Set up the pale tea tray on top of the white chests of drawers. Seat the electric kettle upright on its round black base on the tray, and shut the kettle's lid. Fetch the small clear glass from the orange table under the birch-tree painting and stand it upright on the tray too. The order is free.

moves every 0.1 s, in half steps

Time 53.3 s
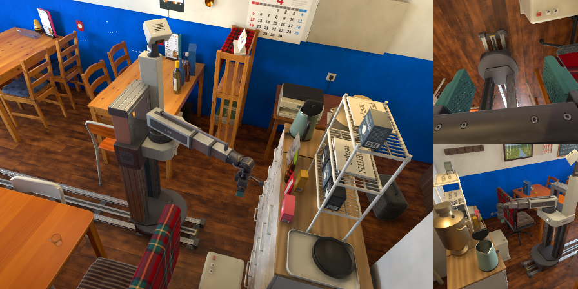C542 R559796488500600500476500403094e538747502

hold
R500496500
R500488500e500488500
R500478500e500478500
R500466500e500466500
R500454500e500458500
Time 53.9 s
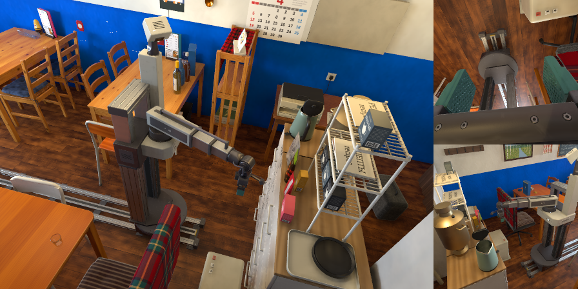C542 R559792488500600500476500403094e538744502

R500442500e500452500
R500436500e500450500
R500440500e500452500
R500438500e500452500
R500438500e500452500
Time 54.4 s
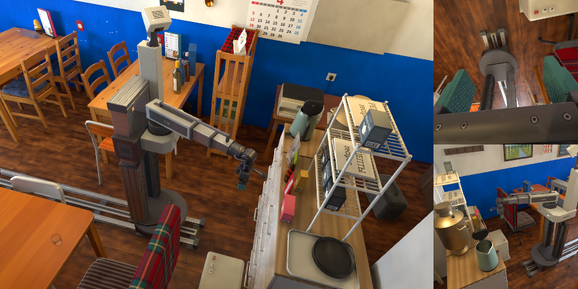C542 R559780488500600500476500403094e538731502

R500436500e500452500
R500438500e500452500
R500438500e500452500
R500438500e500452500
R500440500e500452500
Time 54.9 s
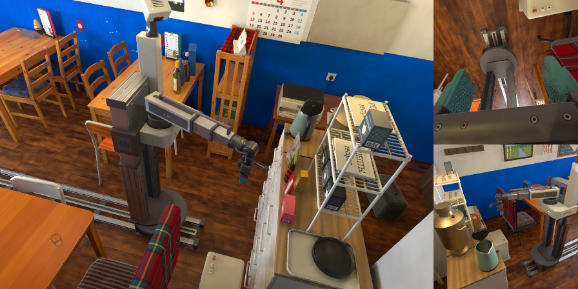C542 R559767488500600500476500403094e538719502

R500438500e500452500
R500438500e500452500
R500438500e500452500
R500438500e500452500
R500440500e500452500
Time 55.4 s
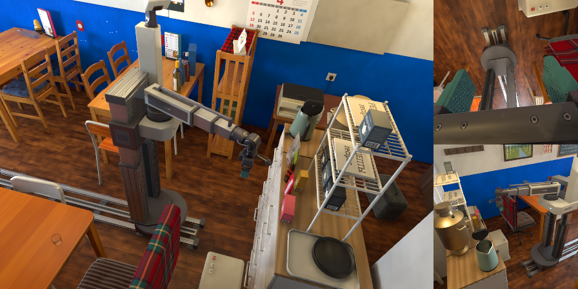C542 R559755488500600500476500403094e538706502

R500448500e500452500
R500460500e500460500
R500478500e500478500
hold
hold
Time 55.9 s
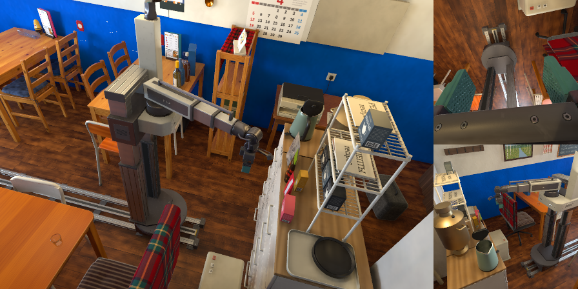C542 R559747488500600500476500403094e538698502

hold
B508500500
B523500500
B538500499
R509504498 B548500499
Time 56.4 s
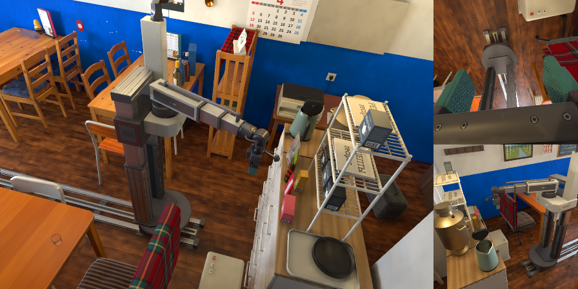C542 R570747485500600500476500403094e546698500

B550500499
B544500500
B532500500
B517500500
hold
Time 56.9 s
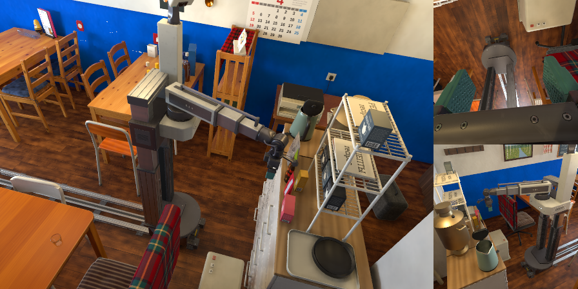C542 R588747481500600500476500403094e567698495

hold
hold
hold
hold
hold
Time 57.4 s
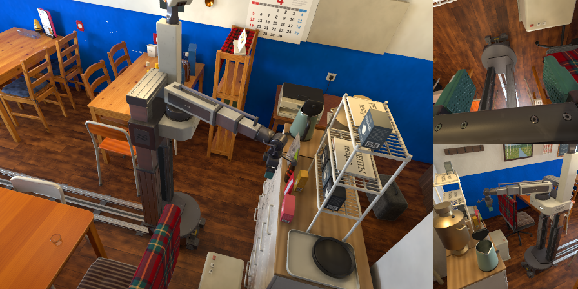C542 R587747481500600500476500403094e566698495

R509500519497498495460
R523500542493494490500
R535498568490490483500
R542496585488488476500
R549492597487486471500
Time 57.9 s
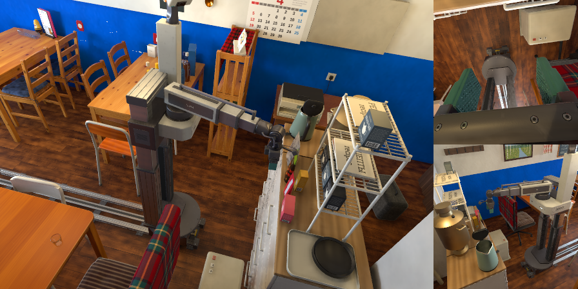C542 R594746495513599493483495402073e566698507

R554490605488484468500
R556486609491484466500
R556482609493484467500
R556478609495484465500
R554476609497484466500
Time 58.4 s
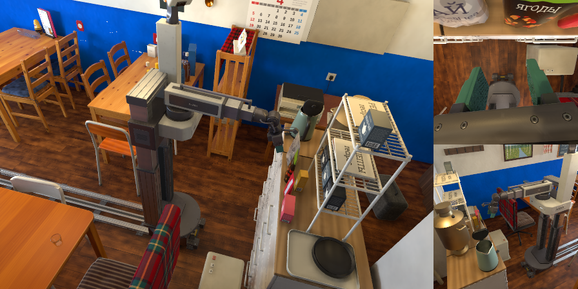C542 R608742522541591490494492401054e564698532

R554474609500484465500
R553472606502484465500
R554468609504482466500
R552466608505482466500
R552464608508482465500
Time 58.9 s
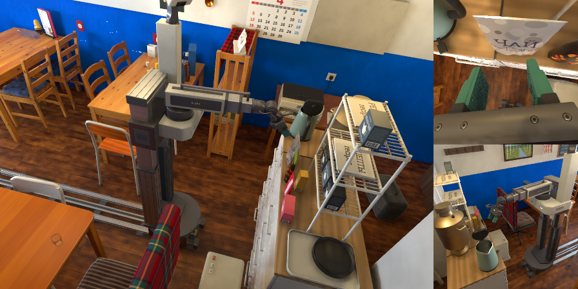C542 R620735549565576499506494400054e564698550

R554460609510482465500
R558460604511482468500
R564462595512482472500
R572468577510486478500
R578476555506490485500
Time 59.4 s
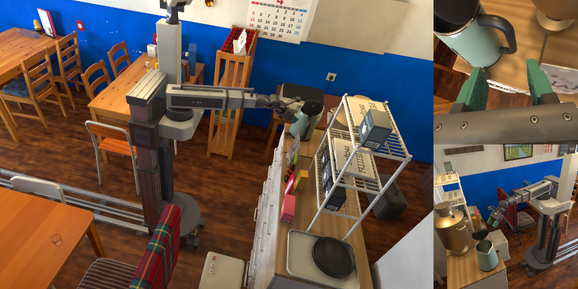C542 R636727572580559514518499402054e570699563

R586484533505494491500
R590490519
R588496511
R585498509501498498500
R569498520
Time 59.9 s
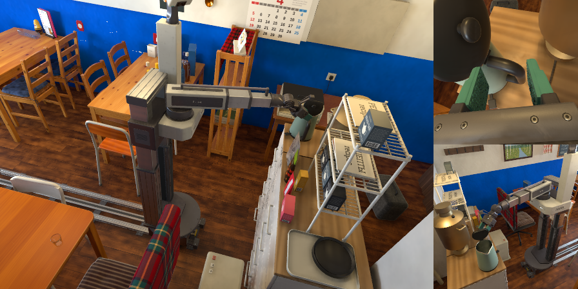C542 R657725577581556517520500402054e591698567

R547500532
R525500544
R509500548500502500500
R491502531498510499500
R477502508498518501500
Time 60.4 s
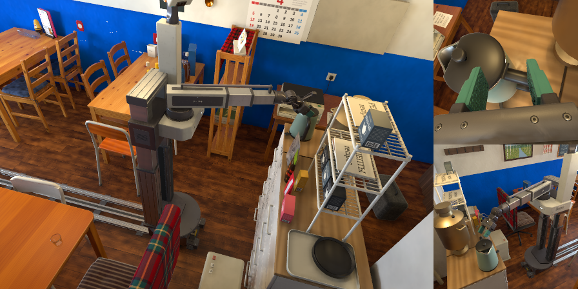C542 R660726586582556513516499401054e596698576

R463504490497522503500
R458504478497524503500
R456506473495526503500
R456506473495528505500
R456506473496528505500
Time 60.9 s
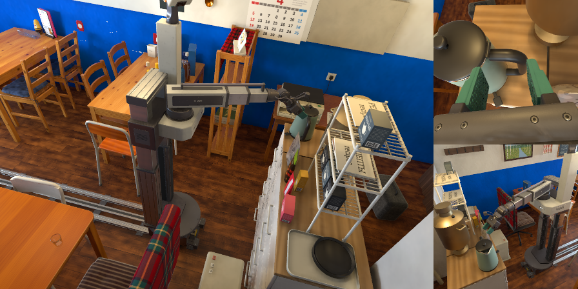C542 R650727580580559494495496400054e587698579

R458506473496526505500
R465506478497522503500
R473504484497518503500
R486502492
R495500496
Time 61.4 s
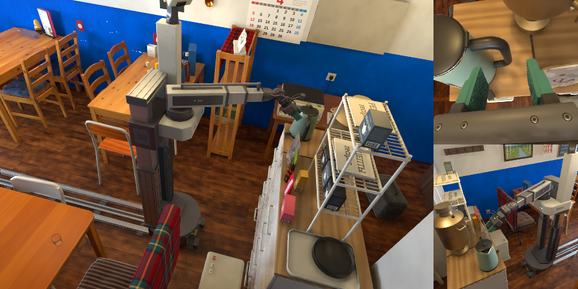C542 R643728576577561481480494402054e581698581

hold
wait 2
R500504500
R500514500e500514500
R500528500e500528500
R500542500e500540500
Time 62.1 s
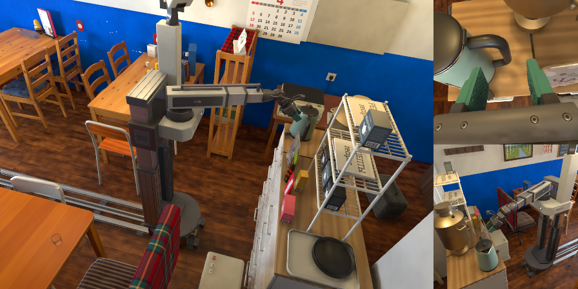C542 R643730576577561481480494402054e581701581

R500556500e502546499
R500562500e504550499
R500560500e504548499
R500558500e502548499
R500554500e500548500
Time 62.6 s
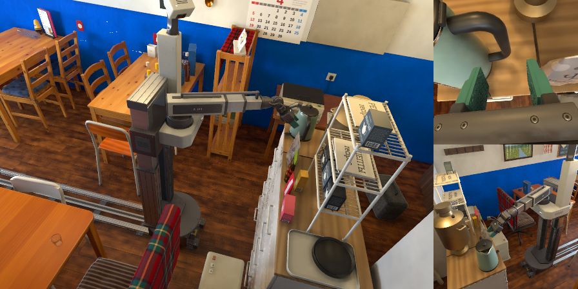C542 R643743576576562481481494402054e581713581

R500556500e500548500
R500556500e500548500
R500556500e502548501
R500552500e500548500
R500544500e496548501
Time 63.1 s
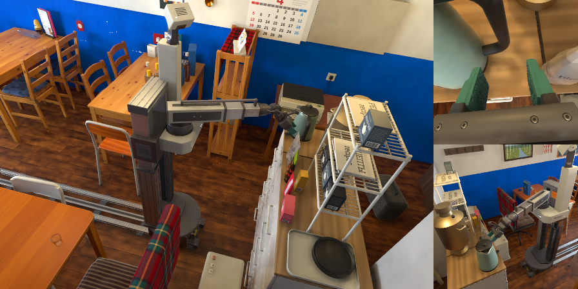C542 R643756575576562481481494402054e581726581

R500530500e496534501
hold
hold
hold
hold
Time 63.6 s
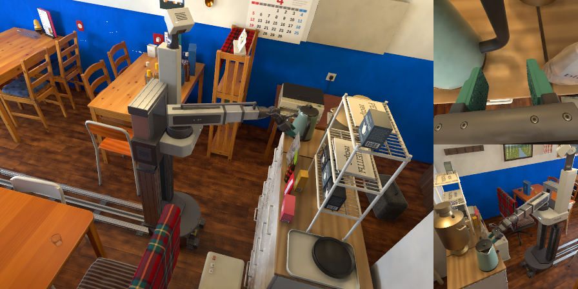C542 R643759575577561481480494402054e581730581

R518500497
R538500492
R553500488
R560500488
R562500486
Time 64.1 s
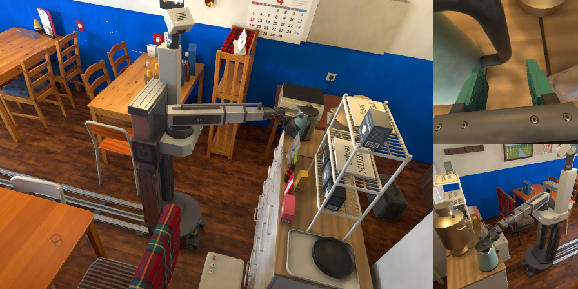C542 R652759574577561481481494402054e590730579

R562500486
R553500488
R538500492
R520498495
hold
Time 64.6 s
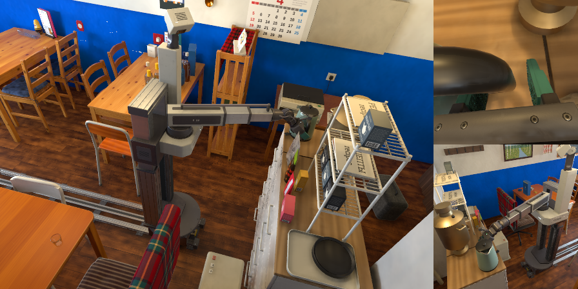C542 R664760571577561481480494402054e601730578

hold
R500500500500500500460
R500500500500500500460
R500500500500500500460
hold
R500500500500500500460
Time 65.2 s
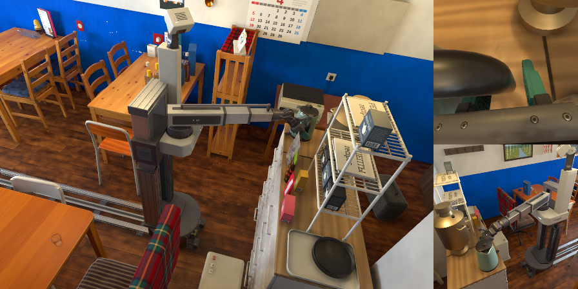C542 R664759571577561481480494402039e601730578

R500500500500500500460
R500500500500500500466
hold
hold
hold
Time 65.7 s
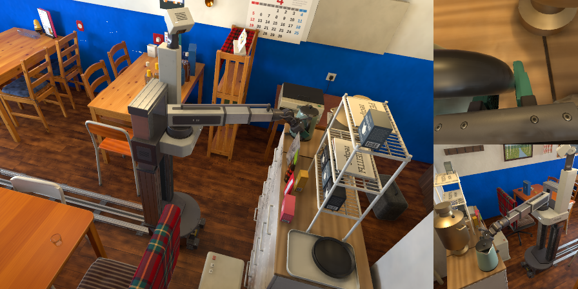C542 R664759571577561481480494402023e601730578

hold
hold
R500496500
R500482500e500482500
R500464500e500466500
R498448501e496454499
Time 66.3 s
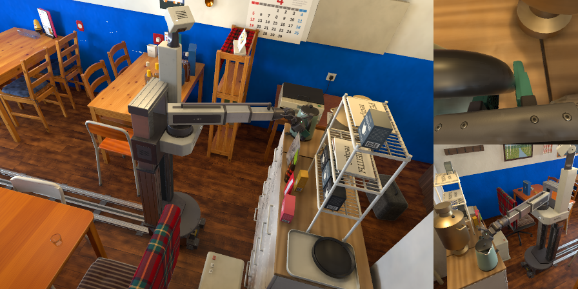C542 R664757571576561478480489403023e602727578

R497442503e493450494
R493438502516500496500e490450493
R495450503e493458496
R495472503513500498500e499476496
R498490501511500497500e499496496
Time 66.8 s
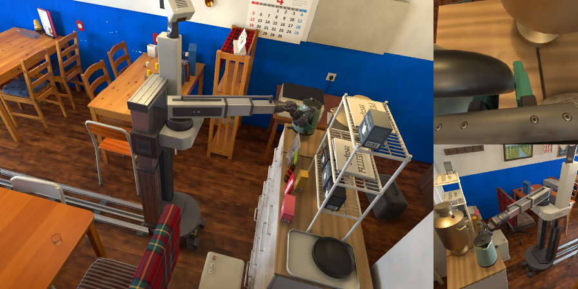C542 R664745571577561480480492402023e602715578

Re499506496
R496498501511500497500
hold
R496496501512500495500
R491496504
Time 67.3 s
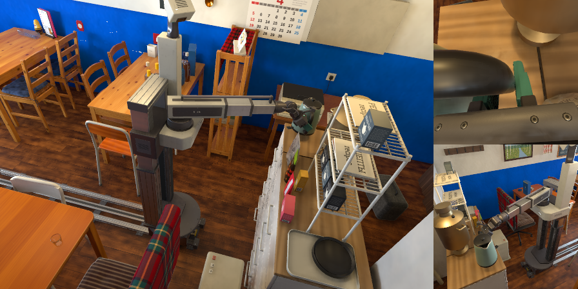C542 R664745571577561480480493402023e601716578

R474496511511498497500
R452498522511496497500
R434498529511494497500
R420498531509494496500
R408496530509492496500
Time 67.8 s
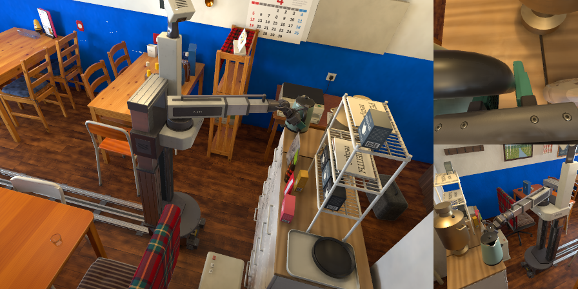C542 R652745576578561484484494401023e589716580

R398496523509490496500
R392498513511488497500
R395498495511488499500
R405498477509490498500
R414498459509490498500
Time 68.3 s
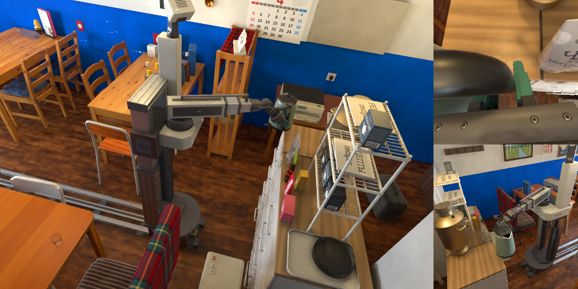C542 R628745577579560492494494400023e564716577

R425500443509490498500
R437500428511490499500
R449498417509492498500
R459498409509492498500
R464500400508494500500
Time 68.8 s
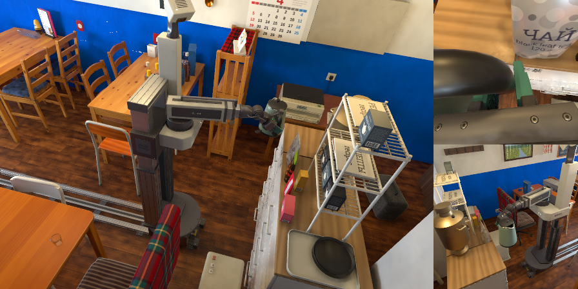C542 R614745559580560499503495400023e549716559

R467500395510496501500
R467500391
R467498391
R466498393
R464500392508504500500
